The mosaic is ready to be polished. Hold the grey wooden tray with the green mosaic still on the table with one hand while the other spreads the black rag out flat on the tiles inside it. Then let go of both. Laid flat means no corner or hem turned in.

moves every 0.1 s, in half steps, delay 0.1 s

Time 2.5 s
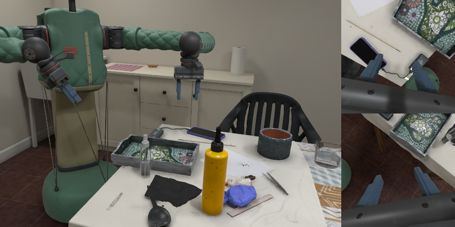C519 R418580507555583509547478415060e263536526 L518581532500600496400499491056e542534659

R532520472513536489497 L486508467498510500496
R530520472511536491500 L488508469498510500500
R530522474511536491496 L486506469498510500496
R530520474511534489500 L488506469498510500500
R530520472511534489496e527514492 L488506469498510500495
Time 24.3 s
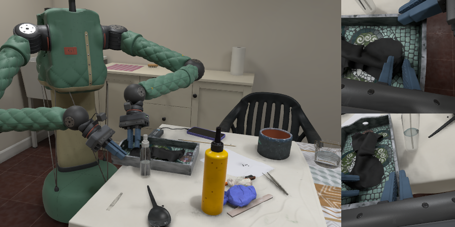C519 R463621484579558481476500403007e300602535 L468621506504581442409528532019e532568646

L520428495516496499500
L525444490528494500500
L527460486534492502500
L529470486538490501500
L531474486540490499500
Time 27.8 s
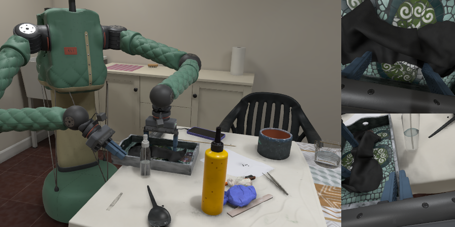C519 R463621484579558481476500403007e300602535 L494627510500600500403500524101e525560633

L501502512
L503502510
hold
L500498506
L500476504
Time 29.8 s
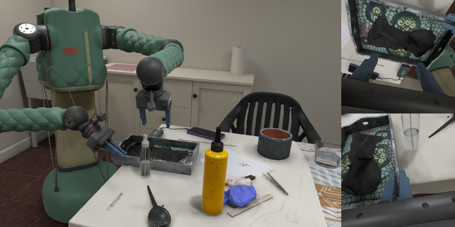C519 R463622484580558481477500403007e300602535 L490597495507595530403500523082e502541605

L500588498463502509500
L500590498461502511500
L498576498469500508500
L498570500476500506500
L496556500486500503500
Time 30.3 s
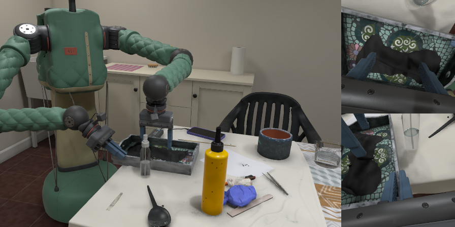C519 R463621484579558481477500403007e300602535 L490618494501600502403500524086e514555618

L500544502494500502503
L498534500e481518485
L500530500500500500505e479514483
L498514496e474514476
L498506494500498500505
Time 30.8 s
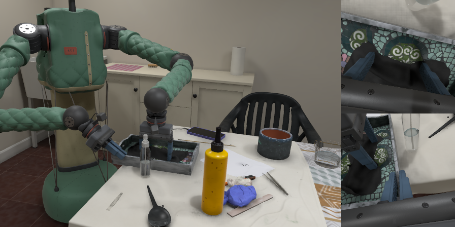C519 R463621484579558481477500403007e300602535 L490627493500600500403500524091e513558618

L495502488
L497500486500498500504
L495500486500498500500
L495500486500498498503
L495500486500498498500
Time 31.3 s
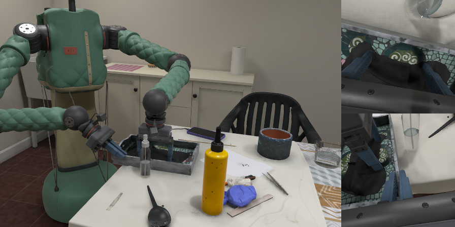C519 R463622484580558481477500403007e300602535 L489627489500600500403500522103e510559615

L497500488500498500500
hold
L498496500
L498480502
L500458504500500500497
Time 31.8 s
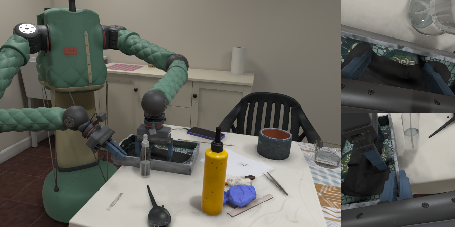C519 R463622484580558481477500403007e300602535 L488626487500600500402500522103e508558613

L503430508506500498500
L503414516514500497500e478458470
L504406522526500494500e463448461
L508406529533502492500e452450451
L508404531539502491500e440452446
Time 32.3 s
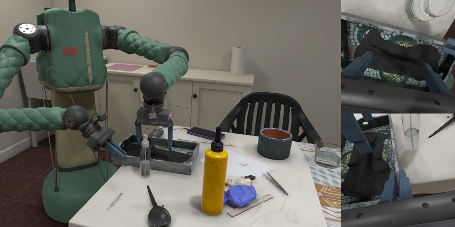C519 R463621484579558481477500403007e300602535 L489606491504599516402501522100e506547609

L508408531538502493500e440454448
L504440522526500496500
L503474512
hold
L502498504
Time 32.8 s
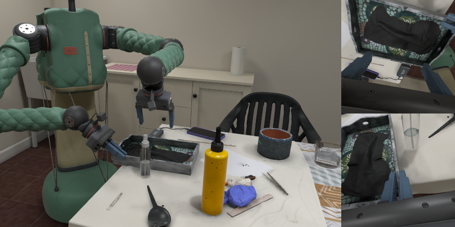C519 R463621484579558481477500403007e300602535 L490594495507594533403500523100e501539604

L500498504
hold
L500498506
L500500506
hold
hold
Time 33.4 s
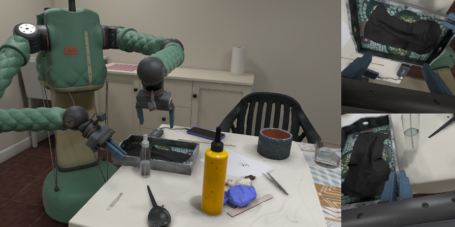C519 R463621484580558481477500403007e300602535 L490595495508594533403500523100e501540604

hold
L500504504498516502495
L502512506494532506491
L503518508495540508500
L503518508495538508496
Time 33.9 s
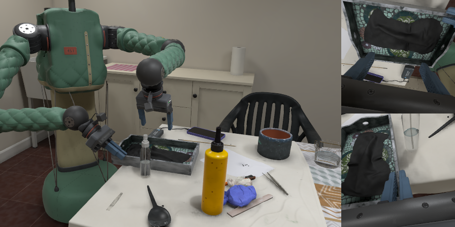C519 R463621484579558481477500403007e300602535 L491597496510595530408497539091e503541606

L498518506495538508500
L498518506495538508496e500512502
L498518506495540508500
L498516506495538508496
L500516506495538508500
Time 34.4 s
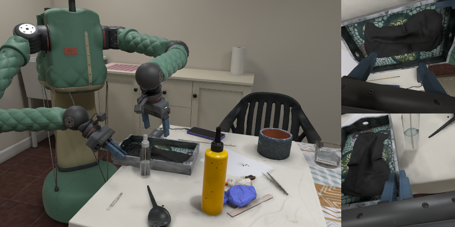C519 R463621484580558481477500403007e300602535 L490602497512597522427494568079e508542610

L501516508495538508496
L498516506495538508500
L498516506495538508496
L500518506495540508500
L501516508495538508496e502518504
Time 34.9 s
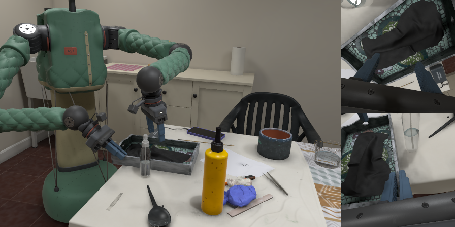C519 R463621484579558481477500403007e300602535 L490607498511599513455493589071e512546615

L498518506493538509500e502518502
L498516506495538508496e500516502
L498518506495538508500
L496516506495538508496
L496516506495538508500
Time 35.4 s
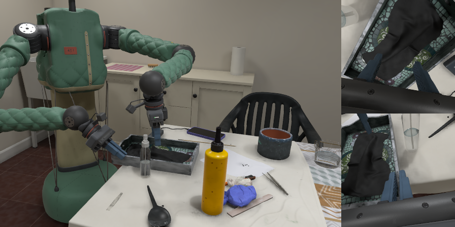C519 R463621484579558481477500403007e300602535 L490613498507600506488495599059e516549619

L498516506495540508496
L498516506495538508500
L497520508495536508500
L496526506494528506500
L498536504496516504500e489524491
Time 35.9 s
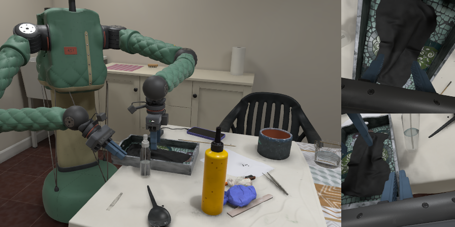C519 R463621484579558481477500403007e300602535 L489618500501600500520500598055e519553623

L500542502498508502500
L500538502
L500528504500500500500
L500516504500500500511
L502504504
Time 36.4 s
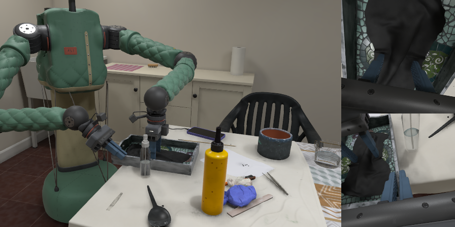C519 R463621484579558481477500403007e300602535 L489627500500600500523500597055e518557623

L504502504500500500521
L504502504
L504502506500500500510
L504502506
L504502506498500500504
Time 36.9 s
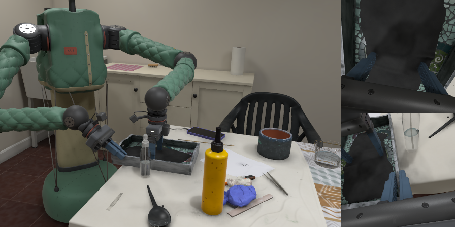C519 R463621484579558481477500403007e300602535 L490627500500600500524500597086e519557623

L504502506
hold
L502500504
L500494502
L500468502
L502436502498500496503
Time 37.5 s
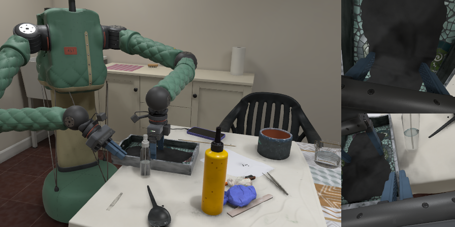C519 R463621484580558481477500403007e300602535 L491627500500600500523500597090e519556624

L506406502497500488500e497456488
L510394501495500480506e497440484
L514384497494500472500e493432482
L520384499494498468503e491434483
L520382497492500467500e491434483
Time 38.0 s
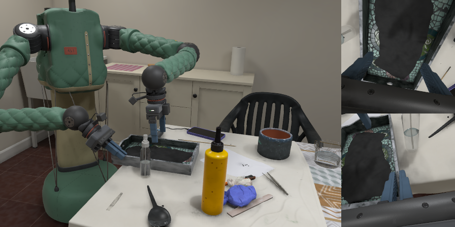C519 R463621484579558481477500403007e300602535 L493603500515599496523500597099e521540624

L520388499492500467500e487434483
L512426499496500478500
hold
L502496502
hold
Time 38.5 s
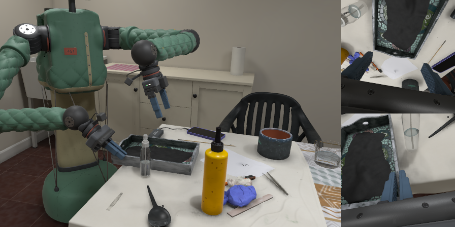C519 R463621484579558481477500403007e300602535 L497584499533594492523500597099e521529624

R500496504500498500522
hold
hold
R500498502
R500498502500500500504
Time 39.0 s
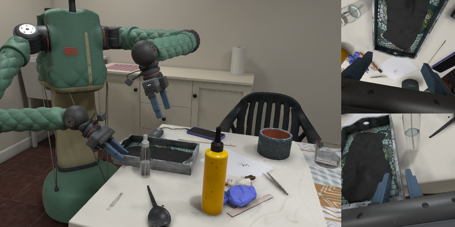C519 R463621484580558482477500403029e300602535 L497585499533594492523500597099e521529624

hold
hold
R498492502
R492486503
R482472505
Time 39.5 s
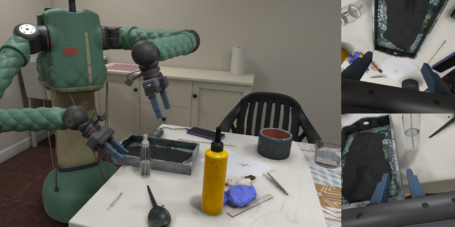C519 R462621484580558482477500403033e299602535 L497585499533594492523500597099e521529624

R471458510
R461448511
R457446511
R451440514e462472495
R441432514
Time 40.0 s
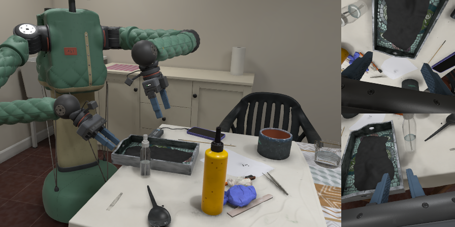C519 R452609486580558481477500403033e289597534 L497585499533594492523500597099e521529624

R435428517
R437432517
R461456513
hold
hold
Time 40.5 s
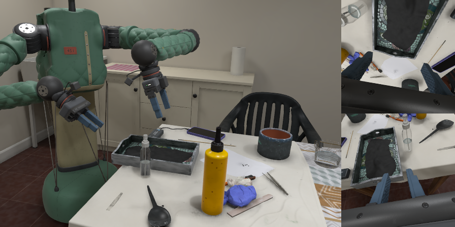C519 R441596489580558482477500403033e278591533 L497584499533594492523500597099e521529624

hold
R500496502
hold
R498492502
hold
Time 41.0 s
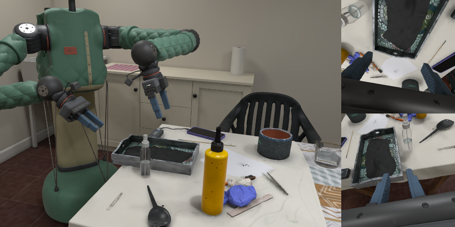C519 R441596489580558482477500403033e278591533 L496585499533594492523500597099e521529624

R500494504
hold
hold
hold
hold
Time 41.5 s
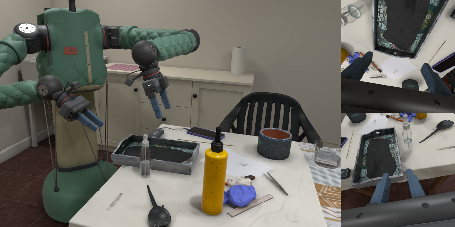C519 R441596489580558482477500403033e278590533 L497585499533594492523500597099e521529624

hold
hold
hold
hold
hold
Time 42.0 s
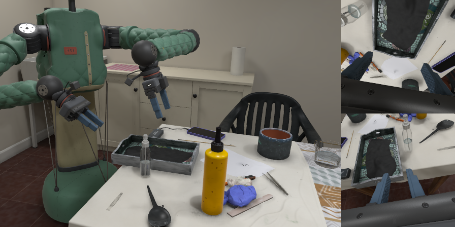C519 R441596489580558482477500403033e278590533 L497585499533594492523500597099e521529624

done
